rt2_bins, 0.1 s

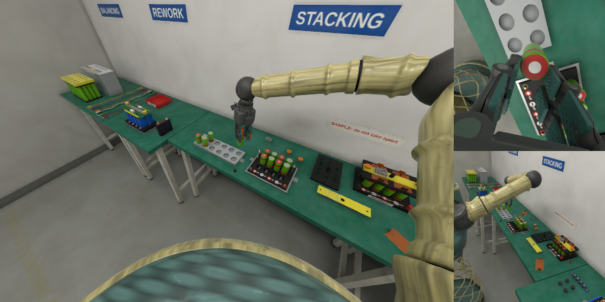R 719 34 179, 1 0 -100, 51 -86 0, 31. Camera 131 13 645, 70 12 -70, 17 -99 0

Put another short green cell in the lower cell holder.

0 118 112 128 128 128 117 204
